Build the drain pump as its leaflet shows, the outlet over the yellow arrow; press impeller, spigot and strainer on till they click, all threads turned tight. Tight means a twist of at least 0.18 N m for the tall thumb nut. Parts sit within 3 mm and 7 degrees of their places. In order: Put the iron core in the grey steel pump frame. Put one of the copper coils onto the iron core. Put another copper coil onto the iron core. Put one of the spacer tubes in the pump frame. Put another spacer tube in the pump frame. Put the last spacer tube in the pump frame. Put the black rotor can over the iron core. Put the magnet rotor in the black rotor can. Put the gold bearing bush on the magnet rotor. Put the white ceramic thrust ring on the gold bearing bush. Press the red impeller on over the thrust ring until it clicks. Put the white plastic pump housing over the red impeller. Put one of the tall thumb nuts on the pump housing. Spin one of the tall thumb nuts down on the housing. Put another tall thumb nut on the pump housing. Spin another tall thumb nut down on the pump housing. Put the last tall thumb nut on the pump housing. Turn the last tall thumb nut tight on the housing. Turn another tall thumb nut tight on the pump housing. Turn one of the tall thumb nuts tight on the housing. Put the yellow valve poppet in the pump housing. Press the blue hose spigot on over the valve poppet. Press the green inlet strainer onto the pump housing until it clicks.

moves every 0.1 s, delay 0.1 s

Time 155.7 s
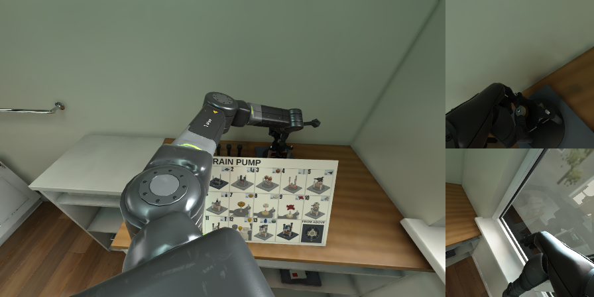C541 R624544227500600500591500542096t515488623i521606624m504606625r487607622l472604602e601536148 L568634415501600503500503400008t517470607i518438608m506456567r490458560l478459554e496563360 E565541

L499498499
hold
hold
hold
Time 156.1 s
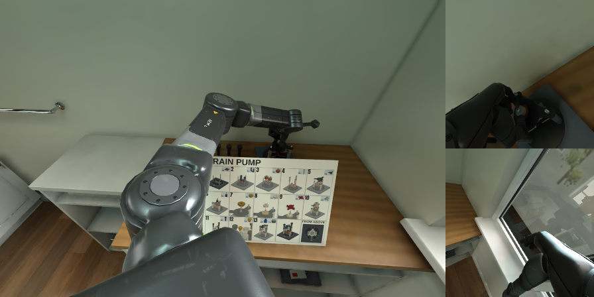C541 R624544227500600500591500542096t515488623i521606624m504606625r487607622l472604602e601536148 L568634415501600503500503400008t517470607i518438608m506456567r490458560l478459554e496563360 E565541

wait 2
Li501504498m500500501
Lt500499500i500502499
Lt500501500i500500501m500500499
L500499498i500499500m500500499
